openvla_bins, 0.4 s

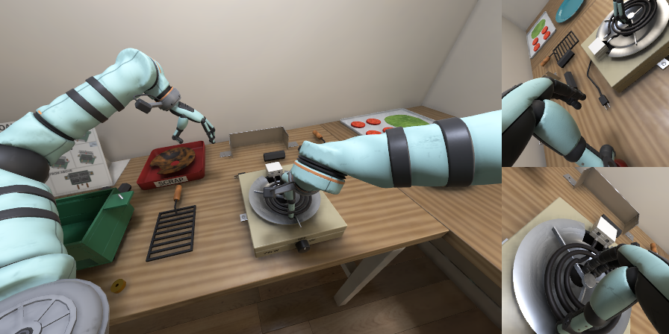R 92 90 433, 1 83 56, -3 -56 83, 59, tips 10 -3 104, 19 69 105, 5 68 105. L -162 -77 498, -7 80 59, -95 13 -29, 75, tips 19 2 92, 18 -88 105, 3 -83 106. Base. Head 26 28. Camera 441, -9 -77 -63

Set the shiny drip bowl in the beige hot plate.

129 128 128 128 128 128 140 128 128 128 128 128 128 128 128 128 129 128 128 128 128 128 236 128 128 128 128 128 128 128 128 128 128 128 128 128 128
